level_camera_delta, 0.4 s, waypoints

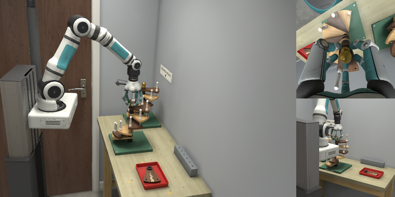R -51 735 1702, 0 100 0, 89 0 45, 46, tips 0 -31 146, 29 -9 146, 18 25 146, -18 25 146, -29 -10 147. Base. Camera 1017, 3 38 92, 100 -7 0

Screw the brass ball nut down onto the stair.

R500500500500402500497t500502500i498501500m499498500r501499500l503501500 B500500500
